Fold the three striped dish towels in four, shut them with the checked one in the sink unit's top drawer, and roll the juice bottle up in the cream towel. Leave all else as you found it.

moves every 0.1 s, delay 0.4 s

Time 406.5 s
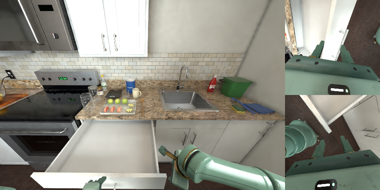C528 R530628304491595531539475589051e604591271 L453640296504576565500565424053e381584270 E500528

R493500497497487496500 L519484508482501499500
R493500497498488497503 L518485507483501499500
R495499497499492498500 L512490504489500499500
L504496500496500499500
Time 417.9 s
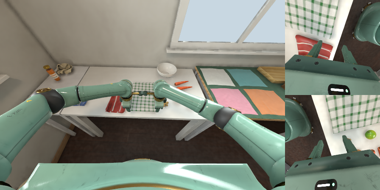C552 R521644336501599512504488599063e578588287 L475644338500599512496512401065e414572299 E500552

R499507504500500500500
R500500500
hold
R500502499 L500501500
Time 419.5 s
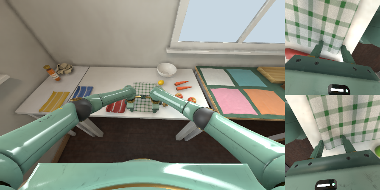C552 R520670346501600507504493600058e561590289 L477670349500600506496506400058e435583297 E500552

R500502506502500500500 L500502508504500500500
R501502505503500500492 L501501506503500500491
R501502505 L501502506503500500500
R501502505501500500492 L501502505502500500491
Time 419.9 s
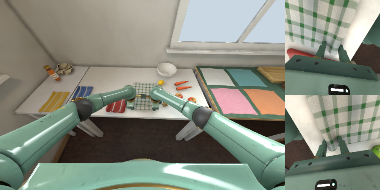C552 R520670349501600510504490599036e560590290 L477670352500600509496509400038e436582297 E500552

R501502504 L500502504
R501502504500500500492 L499502505500500500492
R501502506500500500492 L499502506500500500492
R502502507500500500493 L499502506500500500493
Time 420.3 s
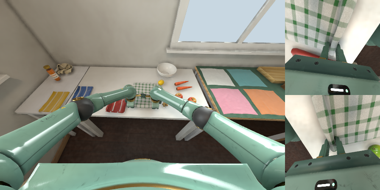C552 R520670351501599513504487599021e560590290 L477669354500599513496513401021e437582297 E500552

R502502505500500500493 L499502504500500500493
R502502502500501500494 L499502501500500500493
R502502500500501500494
R502502500500500499494
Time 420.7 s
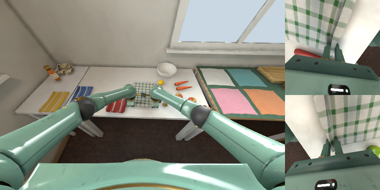C552 R519669353500599514504486599014e558589291 L477669356501599514496514401015e439582297 E500552

hold
hold
hold
hold
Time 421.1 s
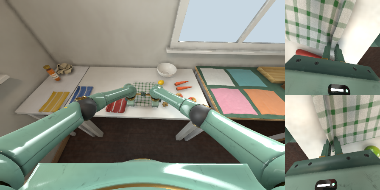C552 R519669355500599514504486599012e557588291 L477669357501599515496515401014e440582297 E500552

R502491501 L499492501
R502481503500500500500 L499481502
R501473504501500500500 L499473502501499500500
R500470503 L499469502
R500464502501500500500 L499464501e481483509
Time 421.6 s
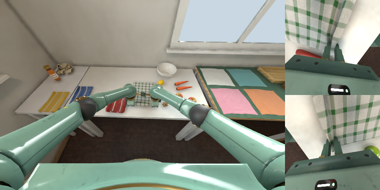C552 R519669355501599514504486599012e557588291 L477669357501599515496515401014e440582297 E500552

R501460502 L499460500500500501500e481480509
R501457502 L500457499e481479508
R501455500500500500500 L500454499500500500500e483479508
R500453499 L499453498500500500500e484478507
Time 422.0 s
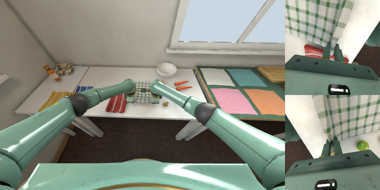C552 R520657356501599516504484599011e562587292 L478657358501599516496516401013e432578299 E500552

R500454498501500499500 L499453497501500500500e486477506
R501453496502500499500 L499453495
R501453493502501500500 L500453492502500500500
R501454491502500500500 L500453489502500501500
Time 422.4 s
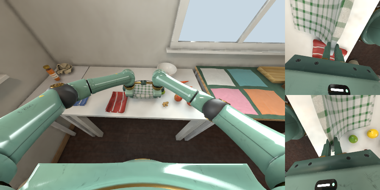C552 R520638356500599517504483598011e569582294 L478639358501598517496517402013e424569303 E500552

R500452490502500499500 L499452488502500501500
R500452489502500499500 L500453488502500500500
R501453489502500500500 L500453487502500500500
R501455489502500500500 L500454487502500501500
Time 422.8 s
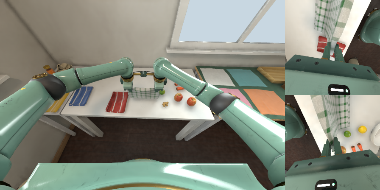C552 R520619354500598521504479598011e574577296 L478619356501598520496520402013e418560305 E500552

R501456488502500500500 L500455487503500501500
R500457486502500500500 L500457485
R501460485 L500460484501500500500
R501462485501500499500 L500462484501500500500
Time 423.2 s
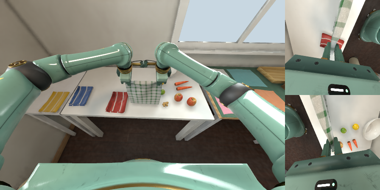C552 R520599350501597524504476597011e579567300 L478599351502597524496524403013e413549306 E500552

R501463485502501500500 L500463483502500500500
R501465484e507470501 L500464483
R501464483501500500500e503469501 L501464483501500501500
R501464484501500499500e505466499 L501465483501500501500
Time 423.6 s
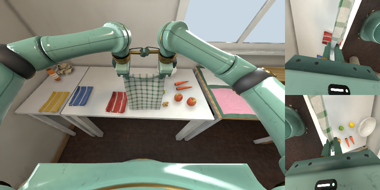C552 R521582344501596527504473596011e583554303 L478582345502596528496528404013e410537306 E500552

R501466485501500500500e503468498 L500467484501500500500
R500478490 L500479490501500500500
R500492496 L500492496
hold
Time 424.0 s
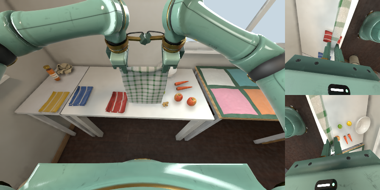C552 R521568338501595530504470595011e586540303 L478568339502595530496530405013e408525304 E500552

hold
hold
hold
R500499499 L499499499
